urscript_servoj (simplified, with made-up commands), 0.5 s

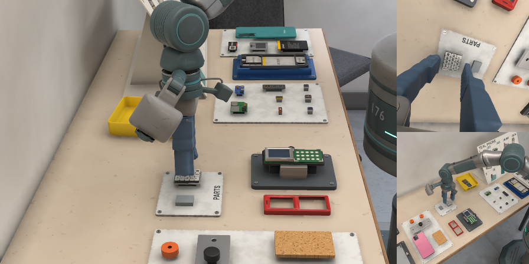R joints -10 53 68 8 54 34, 726 153 49, 6 13 -99, 46 87 14, 46. Torso joints 115. Camera 1087 1062 652, -35 -81 -48, -91 41 -3
servoj([-0.1770, 0.9168, 1.1934, 0.1397, 0.9498, 0.5877])
rq_move(126)
set_torso([0.115])

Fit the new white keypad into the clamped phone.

servoj([-0.1755, 0.9243, 1.2039, 0.1445, 0.9307, 0.5807])
